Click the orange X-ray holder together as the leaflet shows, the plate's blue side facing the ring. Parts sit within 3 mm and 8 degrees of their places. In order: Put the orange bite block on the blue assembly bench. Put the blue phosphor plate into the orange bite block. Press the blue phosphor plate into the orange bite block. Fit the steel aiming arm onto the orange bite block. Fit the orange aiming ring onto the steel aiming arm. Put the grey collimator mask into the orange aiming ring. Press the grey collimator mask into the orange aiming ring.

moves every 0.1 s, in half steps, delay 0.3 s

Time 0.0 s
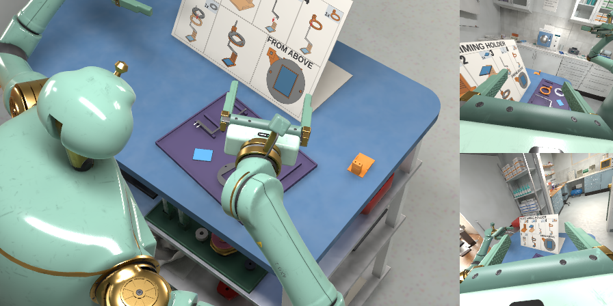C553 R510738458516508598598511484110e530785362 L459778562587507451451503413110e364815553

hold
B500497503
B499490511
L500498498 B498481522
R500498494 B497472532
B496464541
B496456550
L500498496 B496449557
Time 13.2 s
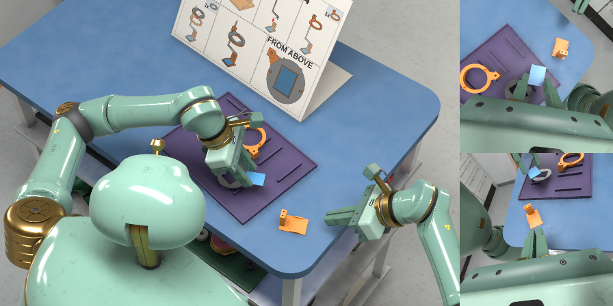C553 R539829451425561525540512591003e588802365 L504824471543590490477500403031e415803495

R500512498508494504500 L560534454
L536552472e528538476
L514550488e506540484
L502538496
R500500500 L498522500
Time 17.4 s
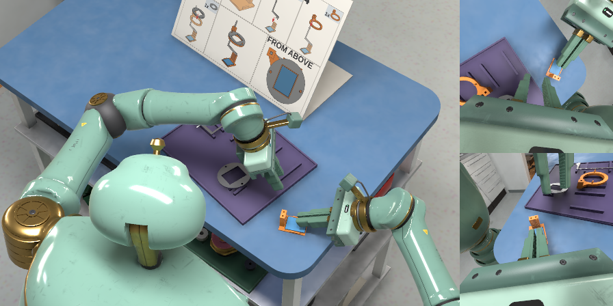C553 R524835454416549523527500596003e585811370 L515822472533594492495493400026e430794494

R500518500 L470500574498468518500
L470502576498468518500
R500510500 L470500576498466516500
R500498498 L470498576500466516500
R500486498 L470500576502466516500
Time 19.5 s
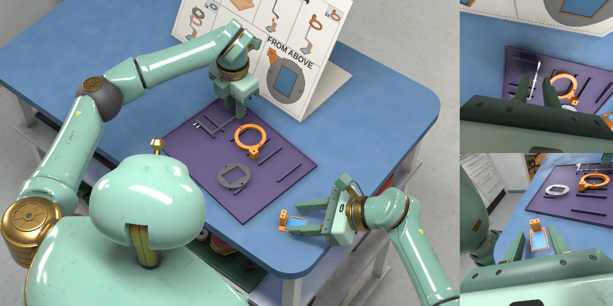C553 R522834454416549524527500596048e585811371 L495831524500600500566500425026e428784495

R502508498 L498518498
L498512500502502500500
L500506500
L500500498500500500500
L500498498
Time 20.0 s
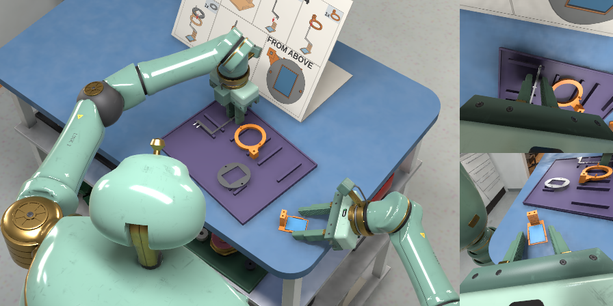C553 R524838454417550523527500596048e584812370 L495837524500600500566500425018e428788495

hold
R500498498500500500478 L500500500500500500482
hold
hold
hold
L498496498
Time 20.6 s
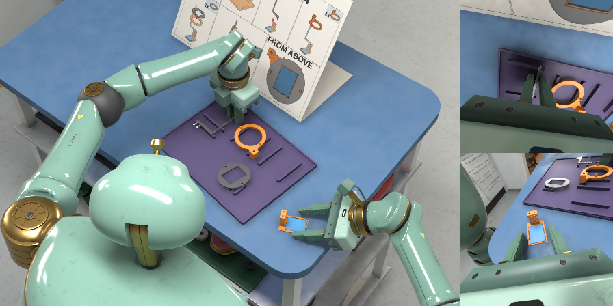C553 R524838454417550523527500596037e584812370 L495838524500600500566500425004e428788495

L498478498
L500454498500502498500
L504438488498506490500
L506434476496512482500e470490506
L508442466494516474500
L510458460492520470500
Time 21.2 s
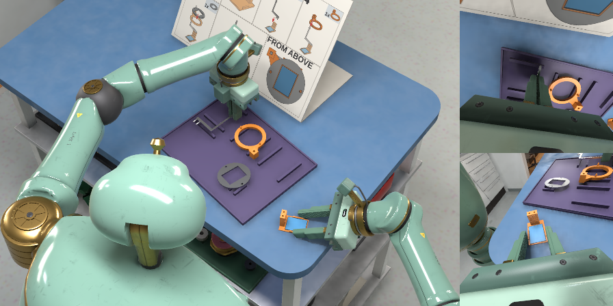C553 R524838454417550523527500596037e584812370 L495833524500600500565500424003e427786495

L512470456494520468500
L514478452496518468500
L514482448496518468500
L514484448498520468500
L514484448498518466500
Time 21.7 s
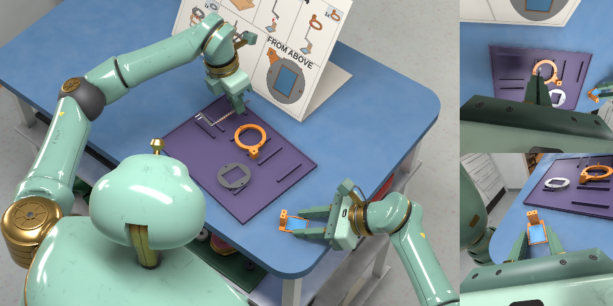C553 R524838454417550523527500596037e584812370 L497820515523597494551483416003e417787497

L514484448500518466500
L514484448502518466500
L514486448502516468500
L514486448502516466500
L514484448504516466500
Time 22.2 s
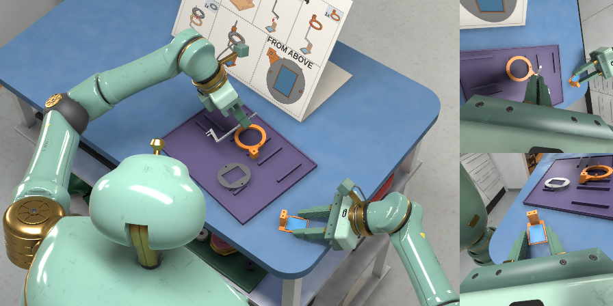C553 R524838454417550523527500596037e584812370 L501816501549586486528469409003e408798496

L514484448504514466500
L514484448504512466500
L514486448506512464500e492558474
L514486448508512464500
L516486448508512464500
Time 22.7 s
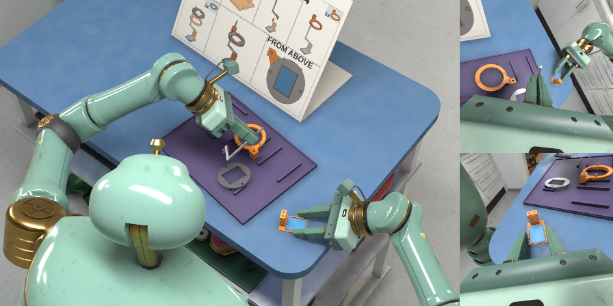C553 R524838454417550523527500596037e584812370 L505812487571567480504467406003e403811493

L516484448508510466500
L514484448508508464500
L514486448510508464500
L514486448510506464500
L516486446510504464500
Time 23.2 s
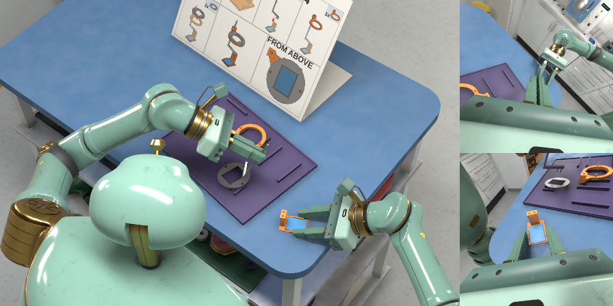C553 R524838454417550523527500596037e584812370 L509808473587543475484475404003e401825485

L514490446510504464500
L514494444510504466500
L516500440508502474500
L518506438506500482500
L514514448502500490500
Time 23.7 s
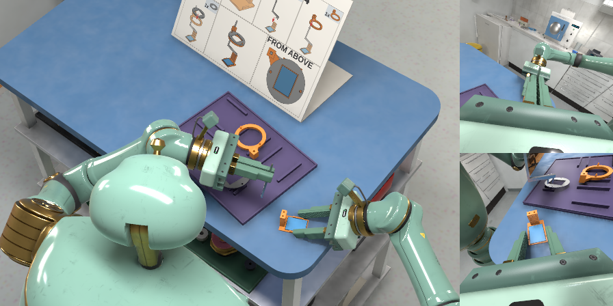C553 R524838454417550523527500596037e584812370 L513804459595514473474491404003e401839474

L508516464
L504510482
hold
hold
hold
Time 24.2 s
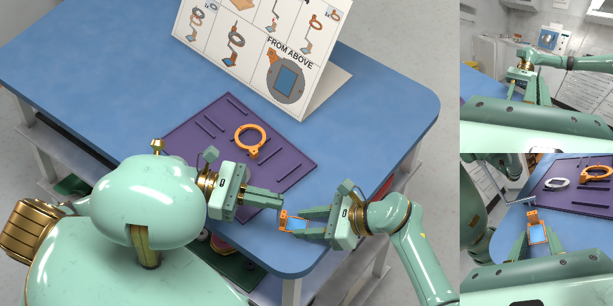C553 R524838454417550523527500596037e584812370 L517806445596500472472499404003e404848463

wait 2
L500504498502500500500
L502506496
L502508496502502500500
L500508498
L498510500
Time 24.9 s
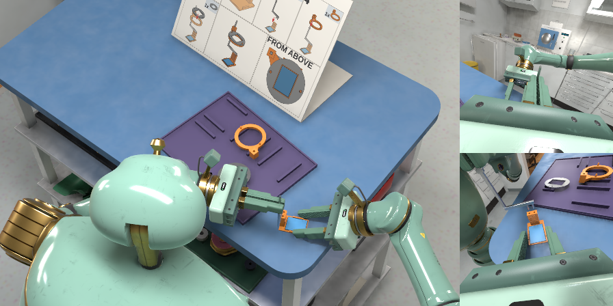C553 R524838454417550523527500596037e584812370 L517807444596501472472500404003e404849463

L498510498
L500510498
L500508500502500500500
hold
hold
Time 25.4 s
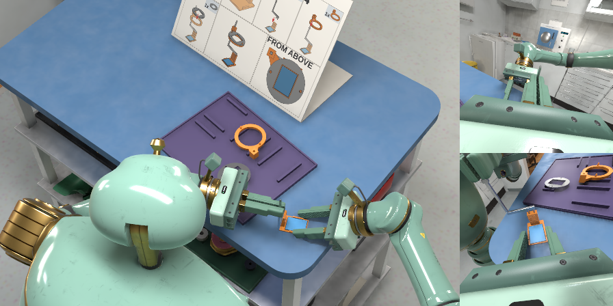C553 R524838454417550523527500596037e584812370 L517809444596501471471500404003e403849462

hold
L498510498
L498518500
R498498500 L500522500
L500528500
L502526502
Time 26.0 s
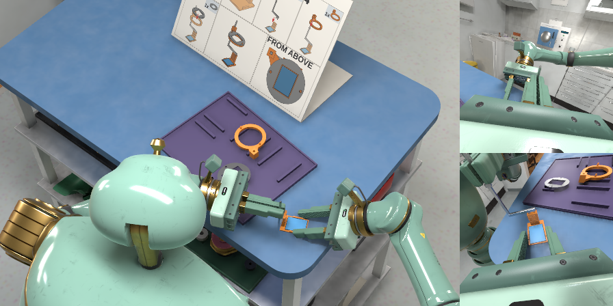C553 R524838454417550523527500596037e584812370 L517811444596501471471501404003e402849462

L502522504
L502514504
L502506504
L502498504
L502490502
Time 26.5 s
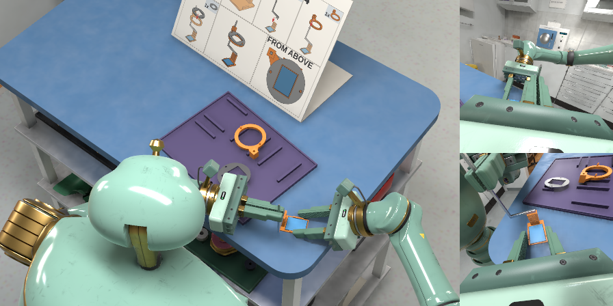C553 R524838454417551524527499596037e584812370 L517812443596498471471503404003e401849461

hold
hold
hold
L498496500500500498517
hold
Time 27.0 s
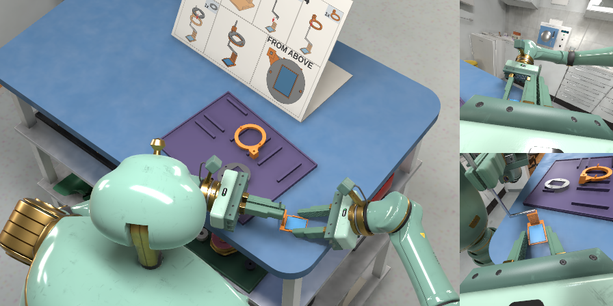C553 R524838454416549523527500596037e584812370 L517811444596501471471501404003e402849462

hold
hold
L496498500
L480494504
L460492512500500502500
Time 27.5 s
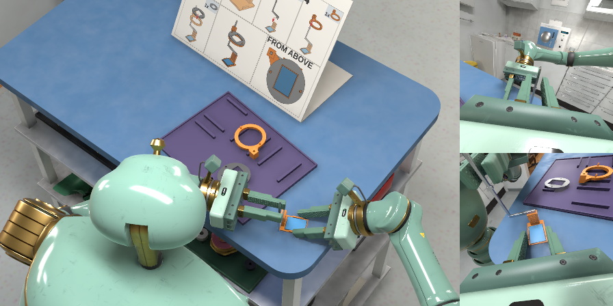C553 R524838454417550523527500596037e584812370 L517811444596501471471501404020e402849462

L448492530498498508500
L448492544496496516500
L462496546494492526500
L480502542492490532500
L492504538492488534500
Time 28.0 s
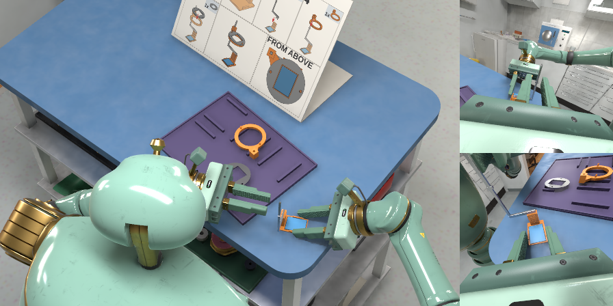C553 R524838454417550523527500596037e584812370 L508810449596504472472499404020e395847464

L496504540492488536513
L498504540492486534500
L498506540492482534500
L500506540494480534500
L500506540494480532500
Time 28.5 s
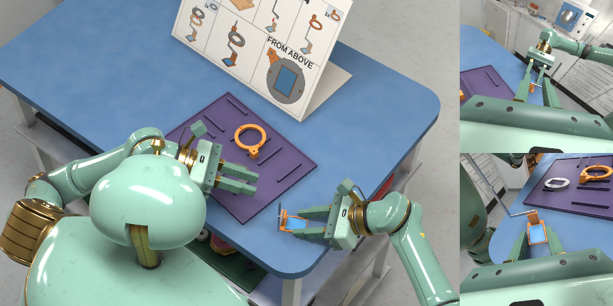C553 R524838454417550523527500596037e584812370 L504811460593531481485485402033e393837475

L500506540494480532500
L500506540496478532500
L500506540498476530500
L500506540498474528500
L500506540498474528500
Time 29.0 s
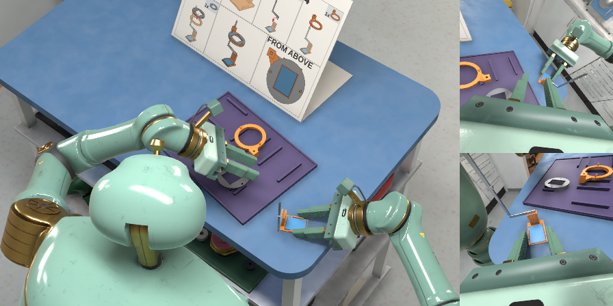C553 R524838454417550523527500596037e584812370 L505813472582558494509478403033e400824486

L500506540500474528500
L500506538502472526500e528440522
L500508538502470524500e522428522
L500512538504470524500e520424518
L500516538506470522500e522428512
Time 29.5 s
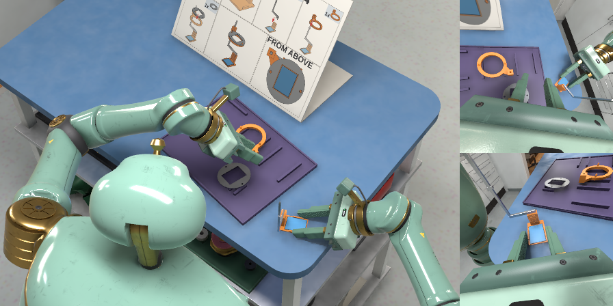C553 R524838454417550523527500596037e584812370 L505815483563577511537483409033e408810493

L498524536506472520500e522444508
L498530534506476516500e522460504
L500532528504486510500e510476502
L500526520e498488500
L498516510e494496500
